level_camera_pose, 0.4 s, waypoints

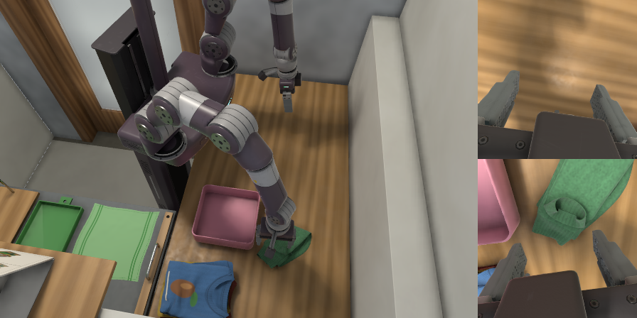R 102 1050 395, 0 100 -1, 99 0 -12, 85. L 182 953 911, 18 98 -4, -18 -1 -98, 92. Base. Camera 1957, -1 83 56, 100 1 0
R526762349500600499599500488085 L546738478518598496482499402092 B500500500

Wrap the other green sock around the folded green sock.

R529763351501600500594499466091
